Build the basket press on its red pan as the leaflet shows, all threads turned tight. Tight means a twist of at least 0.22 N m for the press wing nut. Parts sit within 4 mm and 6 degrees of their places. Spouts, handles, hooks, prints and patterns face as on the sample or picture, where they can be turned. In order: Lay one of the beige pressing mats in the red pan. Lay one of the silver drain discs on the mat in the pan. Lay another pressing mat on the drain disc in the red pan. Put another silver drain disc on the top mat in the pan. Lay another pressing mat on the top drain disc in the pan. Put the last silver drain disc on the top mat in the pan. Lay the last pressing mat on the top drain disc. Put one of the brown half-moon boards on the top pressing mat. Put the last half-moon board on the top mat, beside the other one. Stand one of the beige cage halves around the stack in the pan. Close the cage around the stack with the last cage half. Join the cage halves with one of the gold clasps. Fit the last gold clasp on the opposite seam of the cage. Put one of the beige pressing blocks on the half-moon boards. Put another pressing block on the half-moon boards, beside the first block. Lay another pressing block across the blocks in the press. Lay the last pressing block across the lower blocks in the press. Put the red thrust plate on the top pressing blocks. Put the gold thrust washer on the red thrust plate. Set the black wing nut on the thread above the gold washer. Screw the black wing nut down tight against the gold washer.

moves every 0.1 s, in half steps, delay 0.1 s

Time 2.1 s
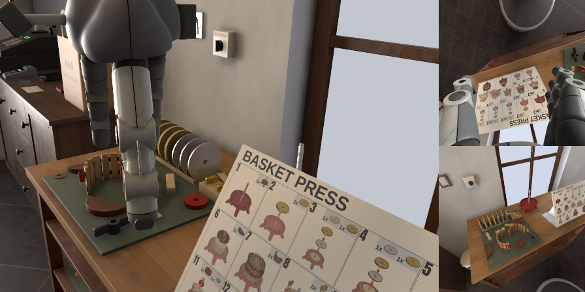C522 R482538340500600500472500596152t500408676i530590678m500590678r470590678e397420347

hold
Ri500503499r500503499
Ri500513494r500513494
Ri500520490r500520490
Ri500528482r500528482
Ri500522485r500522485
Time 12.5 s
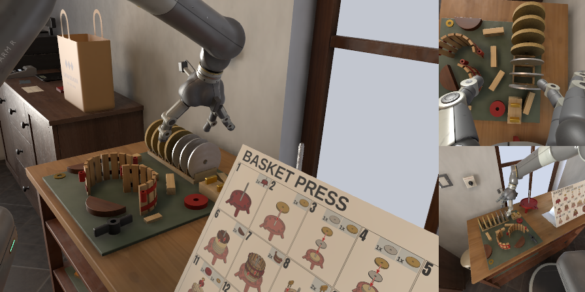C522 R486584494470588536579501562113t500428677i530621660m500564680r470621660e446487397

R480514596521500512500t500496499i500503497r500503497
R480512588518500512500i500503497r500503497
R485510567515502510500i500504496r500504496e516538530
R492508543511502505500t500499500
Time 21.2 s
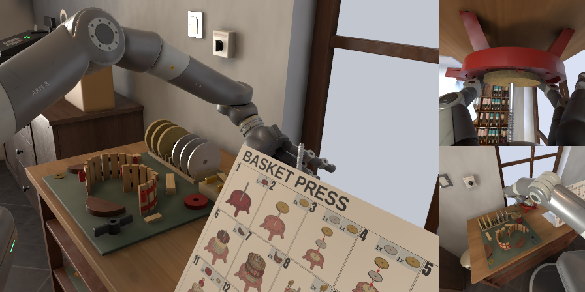C522 R550605447550564441576500565107t500433675i530626656m500563679r470626656e446521429

Rt500501501m500505500
R497500498500500500500t500499500m500505500
R498484499t500496500m500504500
R497462501t500489500i500499501m500508500r500499501
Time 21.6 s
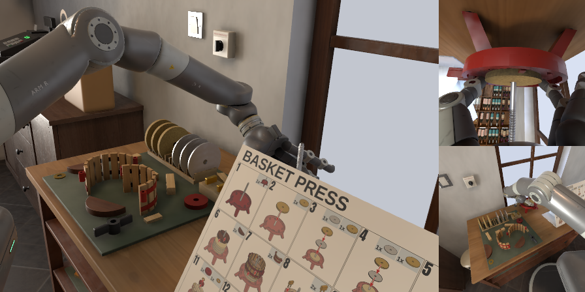C522 R549605446550564441576500565111t500434676i530626656m500569679r470626656e446521429

R495438504503500502500t500491500m500505499
R488426511508500506500m500502499
R468438529520502516500
R450460548532502527500m500499500
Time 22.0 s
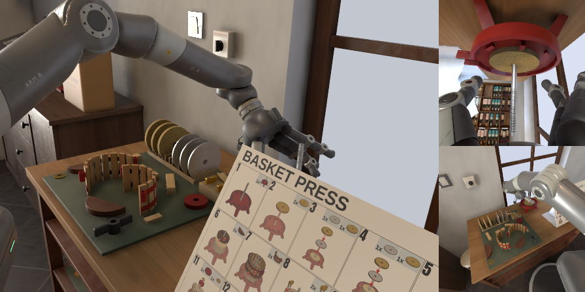C522 R548594448548567443576500565125t500426676i530625656m500574678r470625656e444514426

R443478555536502532500
R441486557538502533500
R440490558539502532500
R440492556539502532500
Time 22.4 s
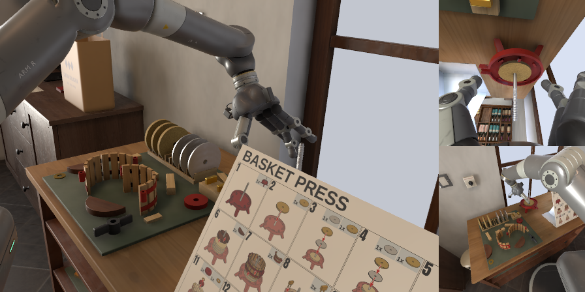C522 R535588460531588463577500564125t500425676i530625656m500574678r470625656e445505418

R440496556541502533500
R441498557541502533500
R440498556541502533500
R440500556541502533500
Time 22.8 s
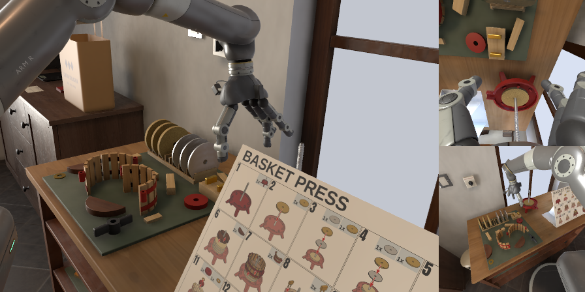C522 R521587473508599491578499563125t500425676i530625656m500573678r470625656e448498410

R443502555541502533500
R443504555539502532500
R444506553537502531500
R448506547536502529500
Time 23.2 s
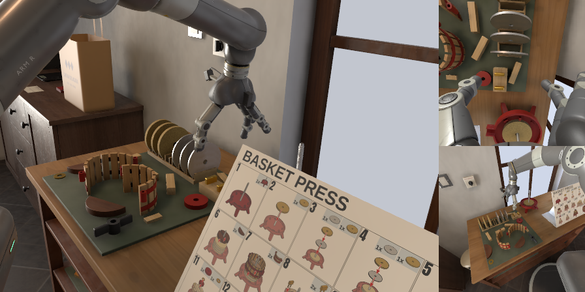C522 R508587486485597520578500562125t500425676i530625656m500573678r470625656e452495403

R462504534529502522500
R477502523518502512500
R488502511510500507500
hold
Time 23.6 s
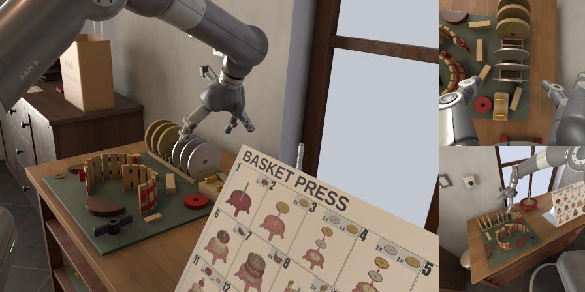C522 R499587495471588538579499561125t500425676i530625656m500573678r470625656e456495399

hold
R500500500
R499502502
R500516500
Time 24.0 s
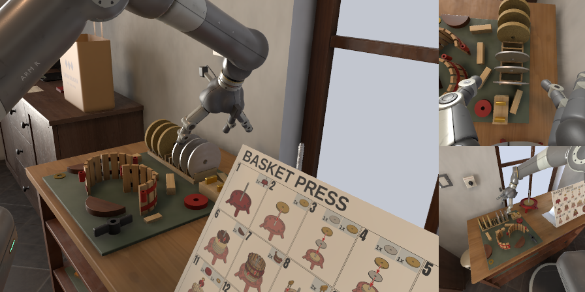C522 R498587495469586540579500561125t500425676i530625656m500573678r470625656e457495398

R500532500
R500546500
R501556498
R501558498
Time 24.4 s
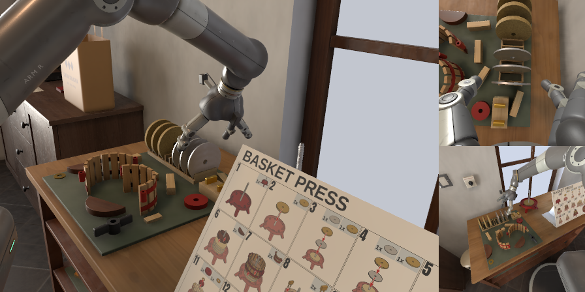C522 R498594496469587540579500562125t500425676i530625656m500573678r470625656e458498399

R502556501500502500500
R502544501
R498530499
R498514499
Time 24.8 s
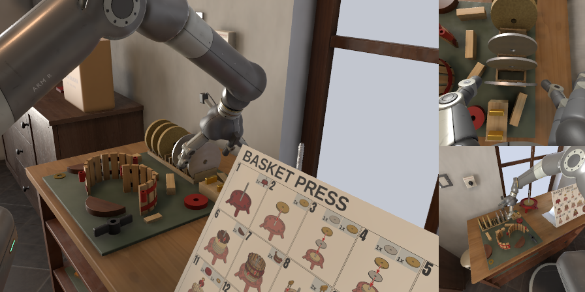C522 R498606496469586540579500561125t500425676i530625656m500573678r470625656e461502401

hold
hold
Rt500511500i500501499m500490500r500501499
Rm500483502
Rt500510500m500483502
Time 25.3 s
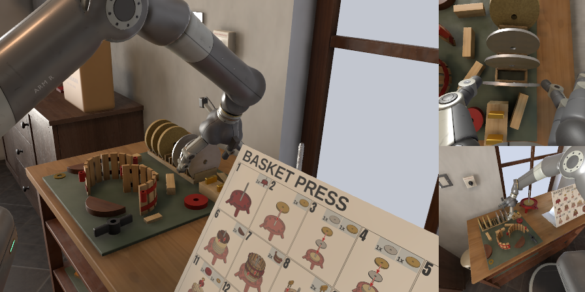C522 R498608496470586540579500561123t500426676i530625656m500572678r470625656e462503401

Rt500509500m500483501
Rt500511500m500483501
Rt500514500
Rt500516500m500484500
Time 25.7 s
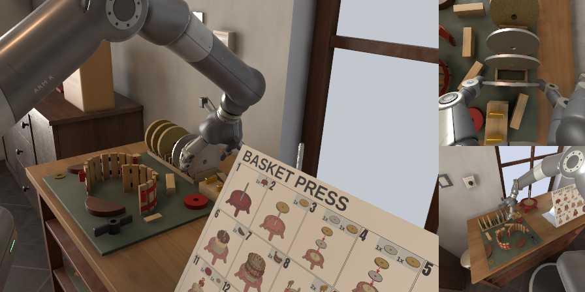C522 R498608496470587540579500561107t500432676i530626656m500562679r470626656e462503401

Rt500519500
Rt500522500
Rt500524500
hold
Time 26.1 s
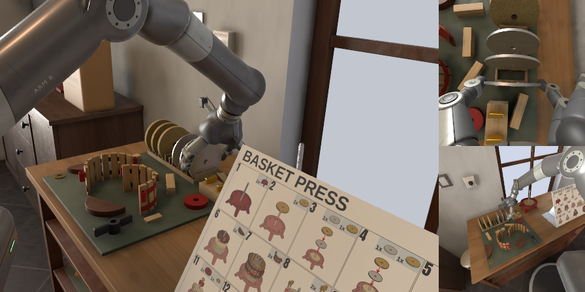C522 R498608496470587540579500561106t500436675i530626656m500565679r470626656e462503401

hold
R503480499
R503460499498500499500
R506436495495500497500
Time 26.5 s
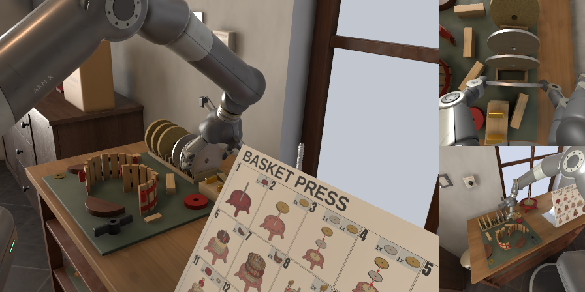C522 R498606496470587540579500561106t500440676i530626656m500569678r470626656e461502401

R511422488490498493500
R528420473479498485500
R544428460468500476500
R552436456462498471500
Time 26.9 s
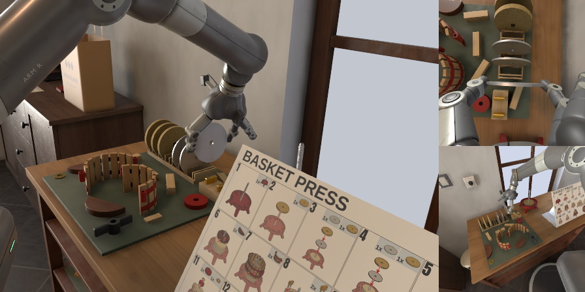C522 R502591492475592532579500561106t500440676i530626656m500569678r470626656e456497401

R553442451460498470500
R556448451459498467500
R557452449459498467500
R554456450458498469500
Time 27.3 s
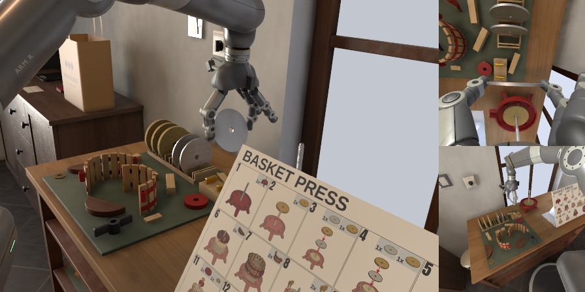C522 R514578481497600504579500562106t500440676i530626656m500569678r470626656e449496406

R556462451457498468500
R556464451458498466500
R554468450459498467500
R555472448459498467500
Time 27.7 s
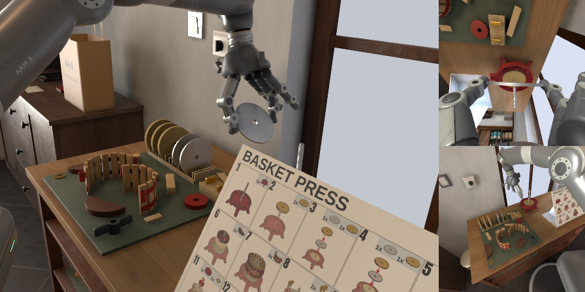C522 R527568469521594474578500563106t500440676i530626656m500569678r470626656e446500414

R557478449457498468500
R557486449458498466500
R554494450459498467500
R550508452463498469500
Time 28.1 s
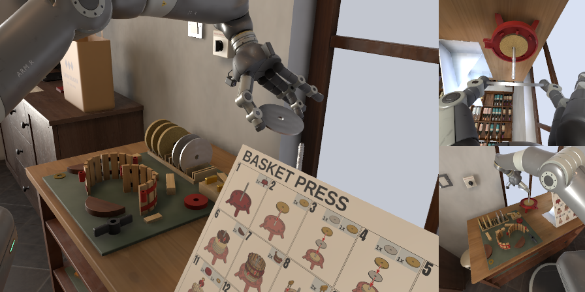C522 R540563457543575449577500564106t500440676i530626655m500569678r470626656e443506421

R547524457466498472500
R531534473478498482500
R514534487488498492500
R503518495
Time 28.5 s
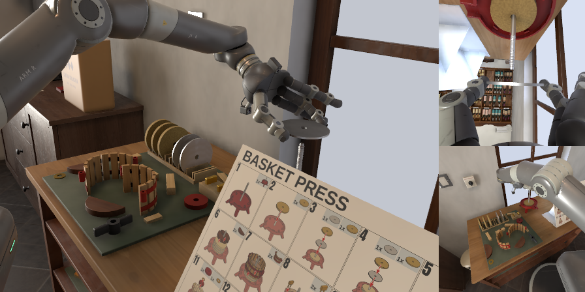C522 R550566448555552435577500564105t500440676i530626655m500569678r470626656e442512426

hold
R500500500
hold
R498502499
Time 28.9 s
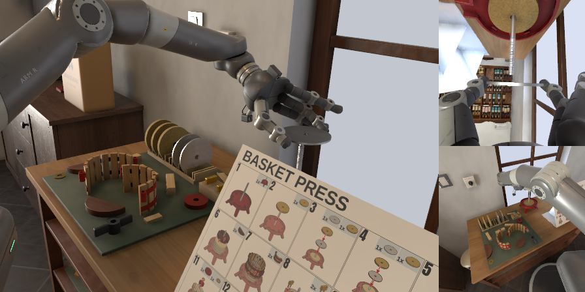C522 R550569448556550434576500565105t500440676i530626655m500569678r470626656e442513427

R495510494
R490520490503500499500
R493524493
R498526496
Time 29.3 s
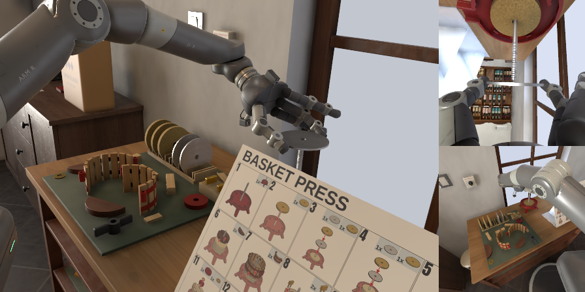C522 R549572446556551434576499565105t500440676i530626655m500569678r470626656e441512426

R501542498
R498558499
R498572499
R500578500
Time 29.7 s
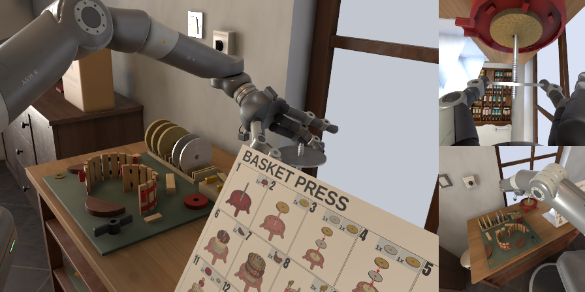C522 R549582446556551434576499565105t500440676i530626655m500569678r470626656e441515428

R500580500
R500576500
R500562500
R498546499
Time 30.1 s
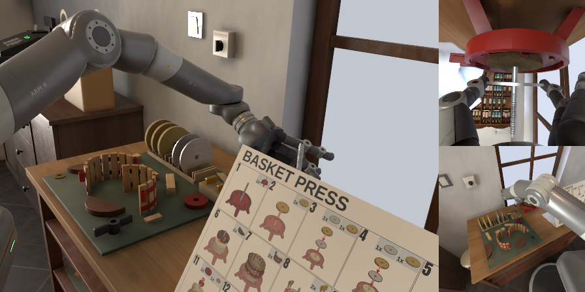C522 R549600446556550434577499564105t500440676i530626656m500569678r470626656e444523431

R498530499
R500520500
hold
Rt500496500
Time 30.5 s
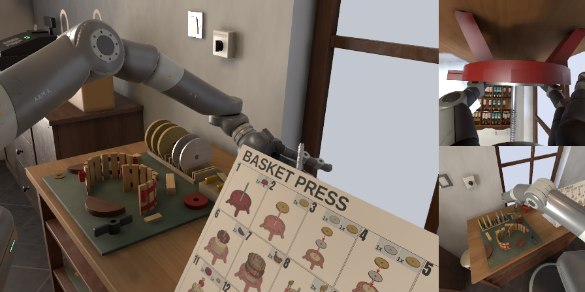C522 R549606446556550434576499565105t500440676i530626656m500569678r470626656e445527432

Rt500493499
Rt500491499
R498504496t500496499m500485501
Rt500502500m500497500
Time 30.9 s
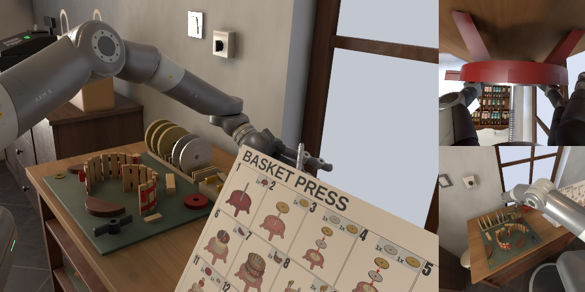C522 R550606447556550435576499565108t500433675i530626655m500565679r470626656e445527432

R495502497t500504501m500503500
Rt500502501m500504500
R498500499500500500500t500499501m500504500
R499482497t500496500m500504500
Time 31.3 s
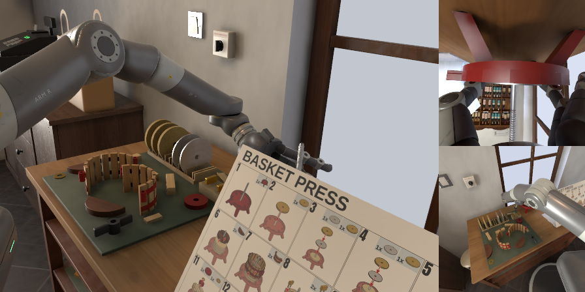C522 R549606446556551434576500565111t500435676i530626655m500569679r470626656e445527432

R498460499t500489500i500499501m500507500r500499501
R490434510505500503500m500505500
R480426522510500510500t500493500m500501500
R459442545522502518500
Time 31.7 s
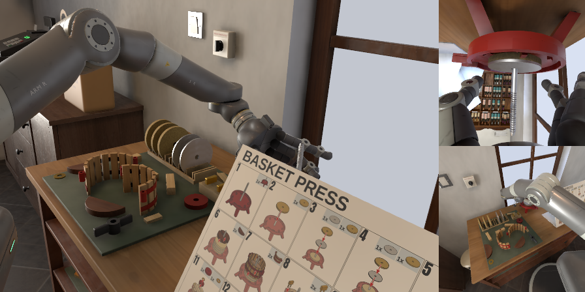C522 R548596448555553436576500565125t500426676i530626656m500575679r470626656e443522431

R440466563531502526500
R434480571534502531500
R433486573537502531500
R434490571537502531500
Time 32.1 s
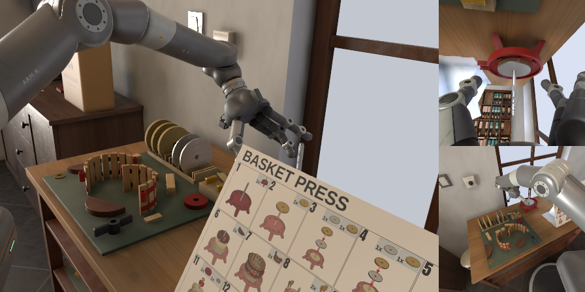C522 R534589462542576450577500564125t500425676i530625656m500574679r470625656e442512425

R431492572536502532500
R433494573536502532500
R433496573539502532500
R434496571539502532500
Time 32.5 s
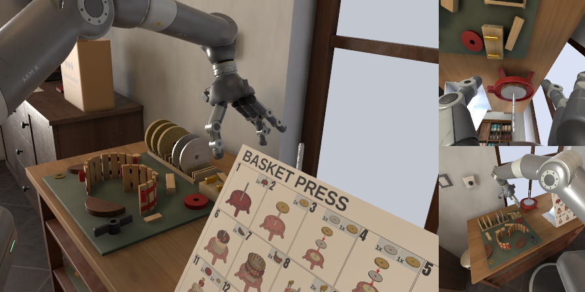C522 R519587479521594474577500563126t500425676i530625656m500574679r470625656e444507421

R432498570539502532500
R433500573539502532500
R433502573539502532500
R434502571539502532500
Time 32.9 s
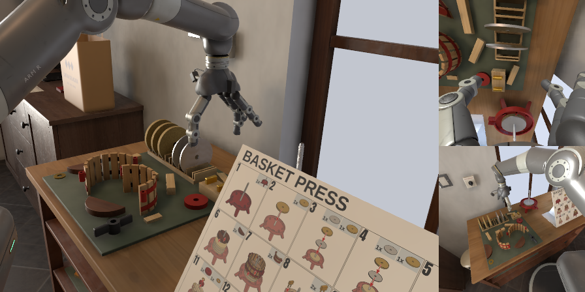C522 R503587496499600502578500563126t500425676i530625656m500574679r470625656e447503415

R434502571539502532500
R433504573540502530500
R434506571538502529500
R436506568538502529500
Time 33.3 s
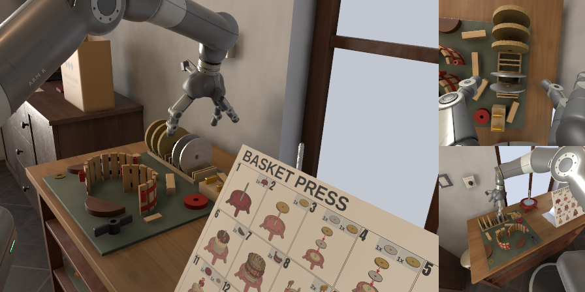C522 R487587513477593529578500562126t500425676i530625656m500574679r470625656e451502411

R442506562535502527500
R457506545527502521500
R472506530517502514500
R488504514509502508500
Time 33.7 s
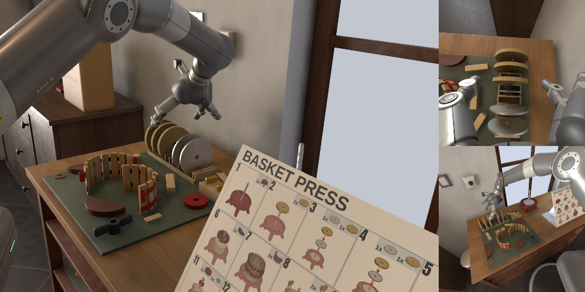C522 R475588525462579548579500562126t500425676i530625656m500574679r470625656e456504409

R495502504
hold
hold
hold
hold
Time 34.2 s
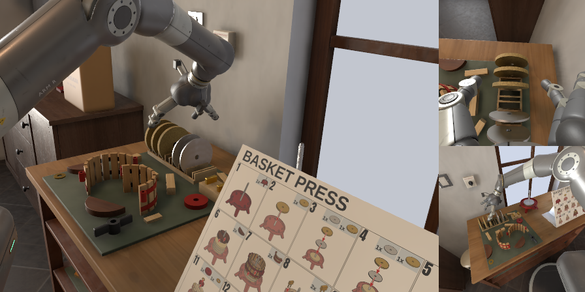C522 R474588526461577551579500561126t500425676i530625656m500574679r470625656e457505408

R500516500
R500532500
R500546500502500501500
R501554498
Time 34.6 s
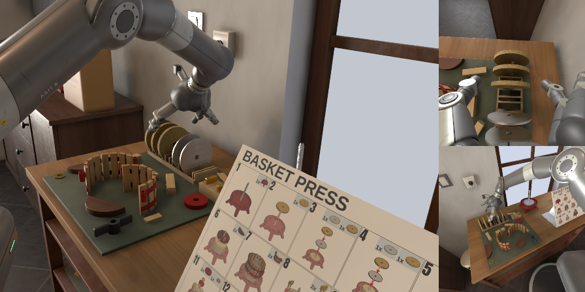C522 R474593527461577551579500561126t500425676i530625656m500574679r470625656e458506409

R501558498
R500556500
R498542499
R498528499
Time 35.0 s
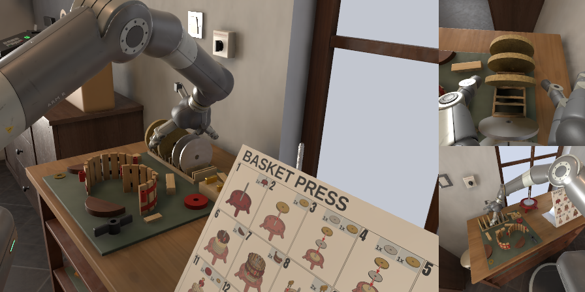C522 R475605526460576551579500561126t500425676i530625656m500574679r470625656e462511410

R500512500501500498500
R500504500
hold
hold
Rt500510500i500501499m500485502r500501499
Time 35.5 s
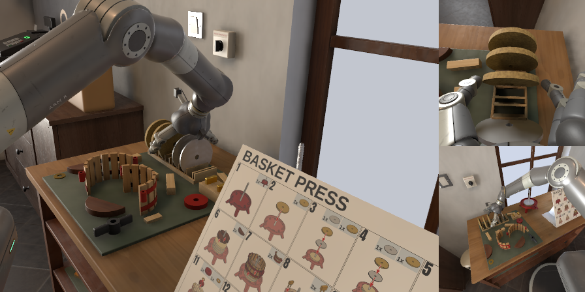C522 R474608526461576551579499561126t500425676i530625656m500574679r470625656e462513411

Rm500483502
Rt500509500m500483502
Rt500509499m500483500
Rt500510499m500483500
Rt500512500
